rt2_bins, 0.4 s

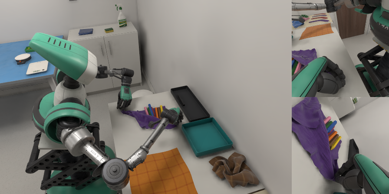R 628 -162 29, 42 0 -91, 12 99 6, 0, tips 14 42 125, 21 52 126, 3 50 127, -13 47 122, -28 49 109. L 334 75 28, -47 0 -88, -9 100 5, 0, tips 15 -42 124, 21 -54 125, 4 -54 125, -12 -49 121, -27 -51 109. Base. Camera 333 -831 802, 15 77 -63, 97 -24 -5

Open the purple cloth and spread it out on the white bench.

0 128 129 128 128 128 128 255 128 128 128 128 128 128 128 128 128 128 128 128 128 128 128 127 129 128 128 128 128 177 128 143 128 128 115 129 128 116 128 128 114 129 127 115 129 128 128 128
